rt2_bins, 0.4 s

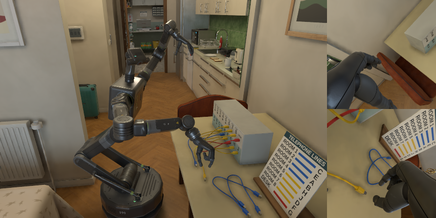R 562 -491 872, -2 -42 -91, 100 -4 0, 13, tips 15 27 124, 15 67 126, 7 43 74, -10 40 66, -22 39 60. L 399 298 1266, 0 0 -100, -100 0 0, 96, tips 15 12 123, 21 -106 124, 4 -106 125, -13 -107 122, -28 -104 102. Base. Camera 501 -1387 1557, -14 90 -40, 99 15 -2

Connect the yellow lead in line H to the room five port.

0 128 128 123 118 129 130 226 128 130 127 128 125 127 128 128 128 128 128 128 128 128 128 128 128 128 128 128 128 0 128 128 128 128 128 128 128 128 128 128 128 128 128 128 128 128 128 128
